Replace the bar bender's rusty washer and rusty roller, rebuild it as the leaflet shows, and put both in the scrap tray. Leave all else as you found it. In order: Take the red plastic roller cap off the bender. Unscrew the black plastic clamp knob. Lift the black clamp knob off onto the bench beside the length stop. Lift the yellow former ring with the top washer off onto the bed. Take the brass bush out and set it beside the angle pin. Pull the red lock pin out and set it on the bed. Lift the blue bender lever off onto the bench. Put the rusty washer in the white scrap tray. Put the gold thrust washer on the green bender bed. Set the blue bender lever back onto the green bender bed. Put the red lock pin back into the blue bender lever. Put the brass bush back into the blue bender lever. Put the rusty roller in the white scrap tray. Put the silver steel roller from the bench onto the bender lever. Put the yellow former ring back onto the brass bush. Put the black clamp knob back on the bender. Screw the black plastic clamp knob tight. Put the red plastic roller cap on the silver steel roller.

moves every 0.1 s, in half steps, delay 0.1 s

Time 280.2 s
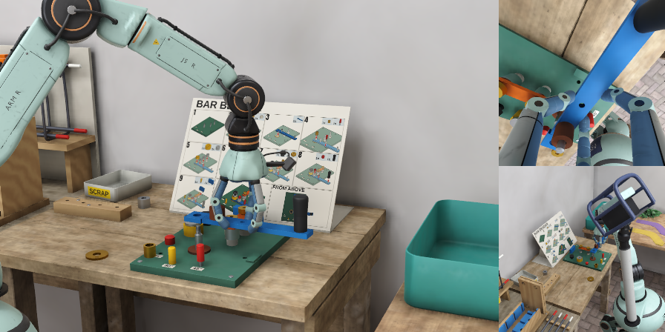C516 R495622591498600501456500410045t500481648i528523647m470522648e420518576

R548510444502498506500
R552528438502498506500
R550540442502498506500
R542544450504498506500
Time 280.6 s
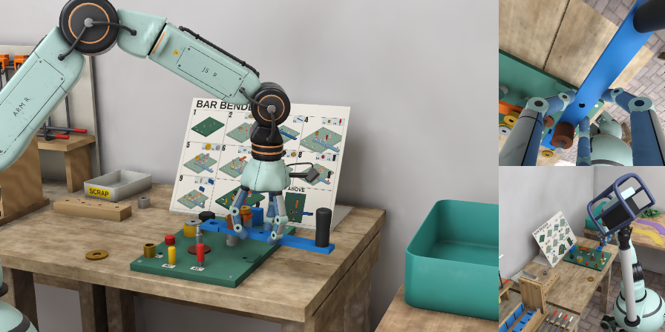C516 R506626579493600503457500410045t500481648i528523647m470522648e430524572

R526540468502498504500
R512532484
R502514496
R500500500
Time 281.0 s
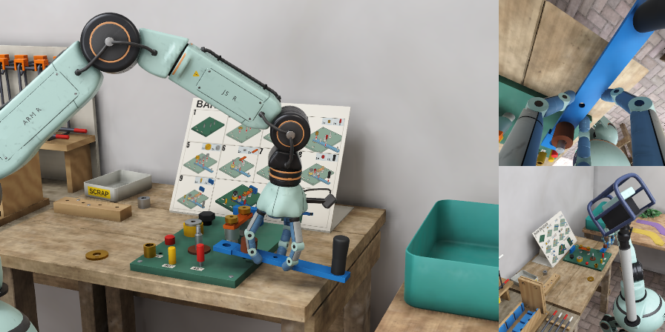C516 R511635573490599504458500409045t500481648i528523647m470522648e439532568

hold
hold
R500506502
R502520502500498500500
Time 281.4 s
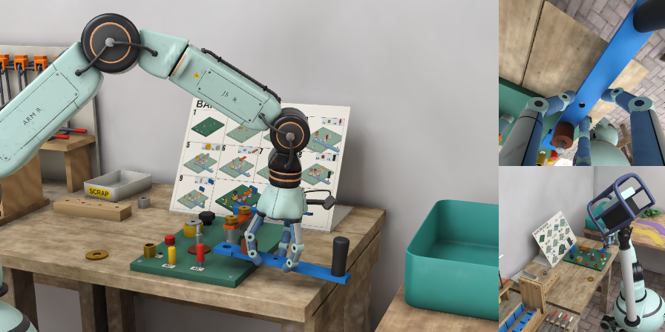C516 R511636573490599504458500409045t500481648i528523647m470522648e439532568

R502522502
R500514500500498502500
R500508500
R502506500500498500500
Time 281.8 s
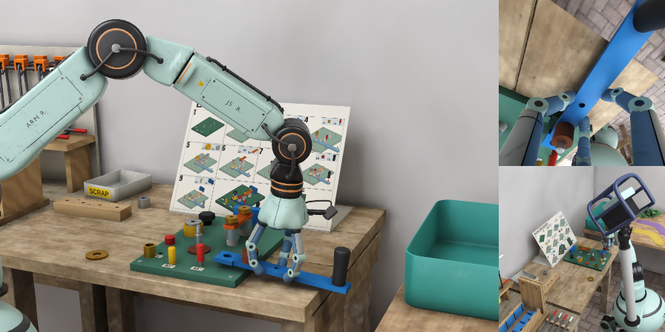C516 R511641573489599504459499409045t500481648i528523647m470522648e442534569

hold
R500496500
hold
hold
R498500500t500518492i500496500m508491498
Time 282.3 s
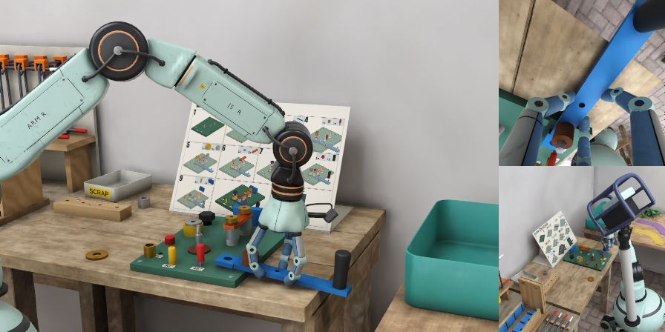C516 R511642573489599504460499408045t500481648i528523647m470522648e442535569

Rt500499500i499500500m501500500
Rt500498500i502501500m498501500
Rt500495500i503500500m495501500
Rt500485498i510502499m490502499
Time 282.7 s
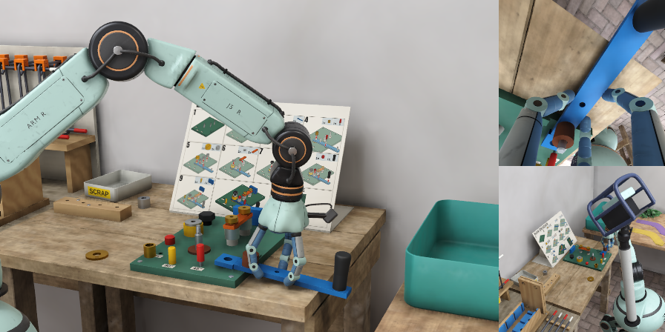C516 R511642573489599504460499408049t500479649i529525647m470524648e442535569

Rt500471497i520506499m481506498
Rt500478498i519504499m486503498
Rt500489499i509501500m494500499
Ri499497500m504496500
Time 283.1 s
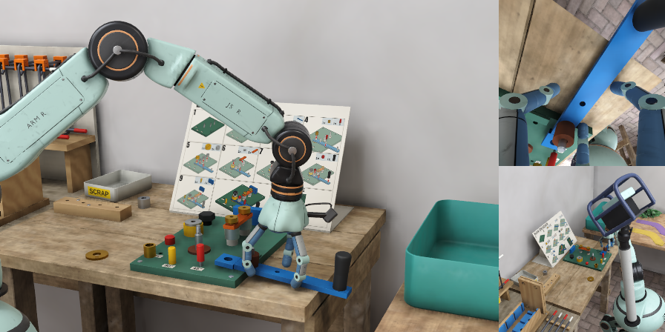C516 R511642573489599504460499408087t500454646i547529647m454528647e442535569

Ri493495500m507495500
Rt500501500i491494500
hold
Rm502498500
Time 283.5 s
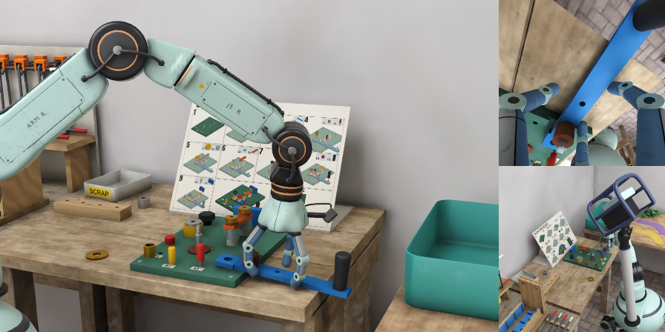C516 R511642573489599504460499408077t500455646i542525647m460524647e442535569

Ri497497500m502498500
R500496502i497497500m502498500
R500488502i497496500m502497500
R502474500
R502458500
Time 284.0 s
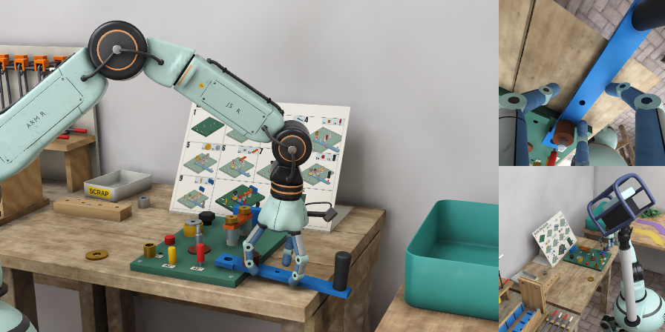C516 R511641573489599504460499408074t500455646i539524647m461523647e442535569

R492450506500494500500i500499500m501500500
R476454518498482498500i501501500m500501500
R458458534498470494500
R442464546498460492500m499501500
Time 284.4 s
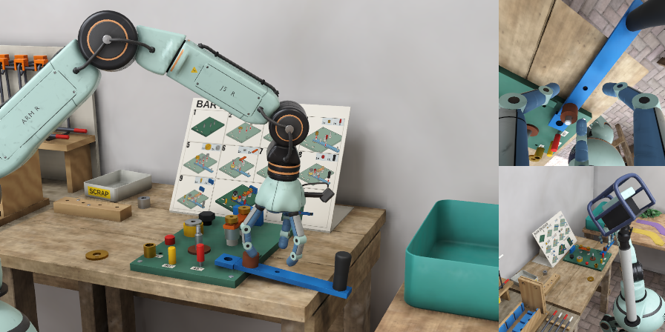C516 R509631575490599503466499406071t500455646i538521647m462521647e437530569

R436468550498452492500
R440474548500450492500
R450482540502456494500
R464488528500464494500i500501500
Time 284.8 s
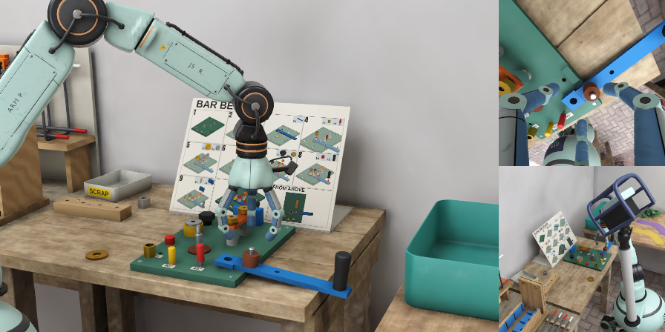C516 R496624585497600500499500400072t500455646i538522647m462522647e422519574

R478492516500476496500
hold
hold
hold
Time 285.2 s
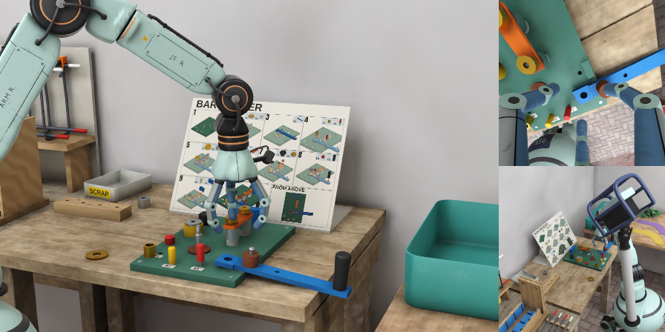C516 R491622589500600500517499402073t500455646i538522647m462522647e416516575

hold
Ri501500500
Rt500495502i505503501m495503501
Rt500483504i516509503m485509503
Rt500472502i526515501m474515501
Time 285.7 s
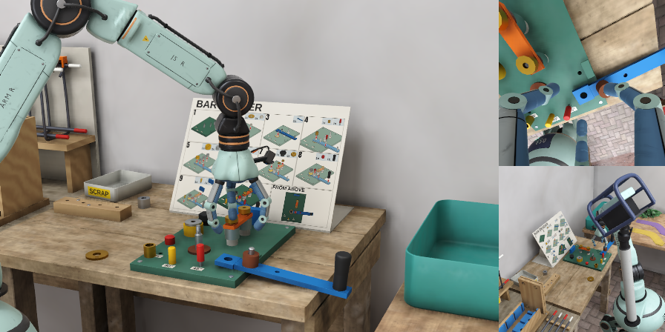C516 R491623589500600500517500401074t500454647i539523647m461523647e417516575

Rt500473500i527516499m473516499
Rt500478497i519511497m480511497
hold
Rt500494498
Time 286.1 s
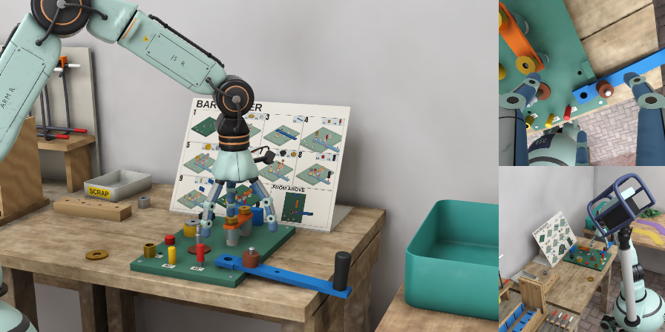C516 R491623589500600500517500401139t500423649i567539648m433539648e417516575

hold
R498500502500496500500t500506500i496497500m505497500
R486498512500480500500t500513500i490494500m510494500
R472498522500460500500m510494500
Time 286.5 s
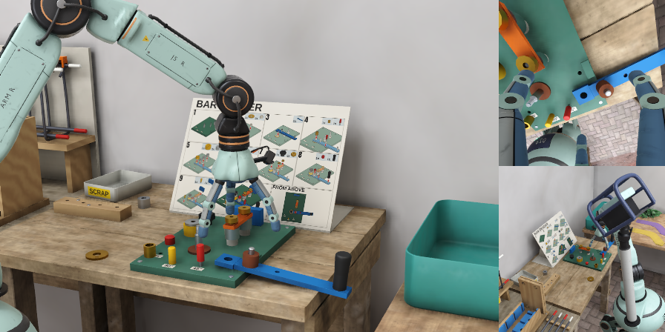C516 R491623589500600500518500402142t500419647i570540647m430540647e416516575

R464496526500438500500t500509499i491495499m509495499
R462496528500420500500t500506499i491495499m509495499
R462498528500414502500t500505500i491495500m510495500
R462500530500410502500t500505500i490494500m511494500
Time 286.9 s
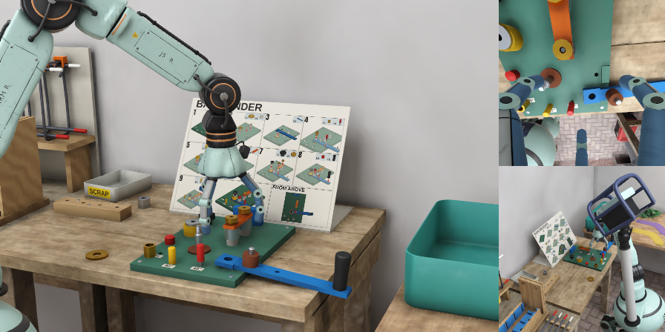C516 R484622594501600500558499419116t500433647i557533647m443533647e411513576

R462502530500410502500t500507500i489494500m511494500
R462504528500414502500t500508500i490494500m510494500
R464512526500430502500t500508500i490494500m511494499
R470522524500450500500t500508500i490494496m511494495
